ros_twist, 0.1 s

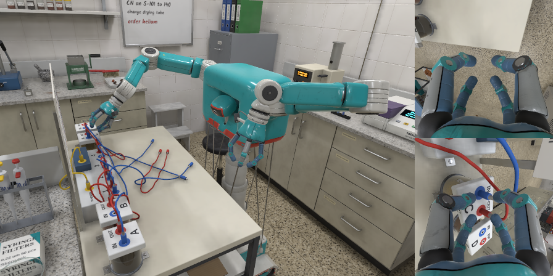R 647 -215 150, 70 1 -72, 50 -73 47, 35, tips 0 -25 124, 27 0 124, 0 24 123, -25 0 123. L 325 441 244, 30 1 -95, -67 -70 -22, 34, tips 0 24 123, 23 0 123, 0 -24 123, -23 0 123. Base. Camera 760 979 649, -45 -78 -44, -87 49 4

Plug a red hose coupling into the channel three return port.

right_twist: {linear: {x: -0.087, y: -0.004, z: 0.089}, angular: {x: 0.00, y: 0.00, z: 0.00}}
right_gripper: {position: 0.035}
right_thumb: {thumb_x: 0.000, thumb_y: 0.000, thumb_z: 0.000}
right_index: {index_x: -0.012, index_y: 0.000, index_z: -0.002}
right_middle: {middle_x: 0.000, middle_y: 0.000, middle_z: 0.000}
right_ring: {ring_x: 0.000, ring_y: 0.000, ring_z: 0.000}
left_twist: {linear: {x: 0.000, y: 0.000, z: 0.000}, angular: {x: 0.00, y: 0.00, z: 0.00}}
left_gripper: {position: 0.034}
left_thumb: {thumb_x: 0.000, thumb_y: 0.000, thumb_z: 0.000}
left_index: {index_x: 0.000, index_y: 0.000, index_z: 0.000}
left_middle: {middle_x: 0.000, middle_y: 0.000, middle_z: 0.000}
left_ring: {ring_x: 0.000, ring_y: 0.000, ring_z: 0.000}
cmd_vel: {linear: {x: 0.000, y: 0.000}, angular: {z: 0.00}}
